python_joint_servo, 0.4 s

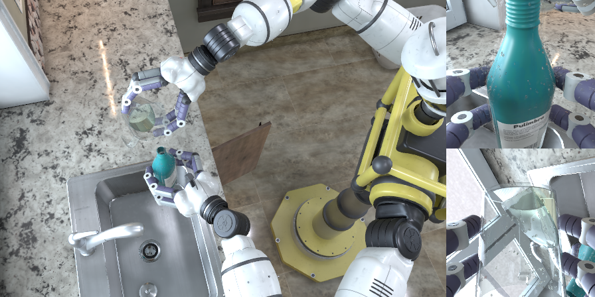R joints 110 0 -93 68 92 -43 -126, 868 318 1110, 48 65 -59, -73 -8 -68, 97, tips 30 -62 234, 29 61 234, -29 64 234, -29 -65 234. L joints 117 80 -119 131 -143 32 -29, 760 400 961, 86 -35 -37, -38 -93 -1, 69, tips 30 49 234, 29 -46 233, -29 -49 234, -29 51 235. Torso joints 597. Camera 443 820 2199, 12 -42 -90, -91 -41 7
right.servo_j([1.921, 0.009, -1.618, 1.190, 1.614, -0.754, -2.197])
right.gripper.move(0.097)
right.move_thumb(0.030, -0.062, 0.234)
right.move_index(0.029, 0.061, 0.234)
right.move_middle(-0.029, 0.064, 0.234)
right.move_ring(-0.029, -0.065, 0.234)
left.servo_j([2.043, 1.392, -2.070, 2.281, -2.492, 0.553, -0.505])
left.gripper.move(0.069)
left.move_thumb(0.030, 0.049, 0.234)
left.move_index(0.029, -0.046, 0.233)
left.move_middle(-0.029, -0.049, 0.234)
left.move_ring(-0.029, 0.051, 0.235)
torso.move(0.597)

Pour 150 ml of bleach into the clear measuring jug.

right.servo_j([1.782, 0.065, -1.530, 1.073, 1.774, -0.730, -2.318])
right.gripper.move(0.082)
right.move_thumb(0.030, -0.040, 0.231)
right.move_index(0.029, 0.026, 0.228)
right.move_middle(-0.029, 0.029, 0.228)
right.move_ring(-0.029, -0.029, 0.228)
left.servo_j([2.042, 1.391, -2.067, 2.283, -2.499, 0.564, -0.494])
left.gripper.move(0.055)
left.move_thumb(0.030, 0.020, 0.227)
left.move_index(0.029, -0.010, 0.222)
left.move_middle(-0.029, -0.009, 0.222)
left.move_ring(-0.029, 0.009, 0.222)
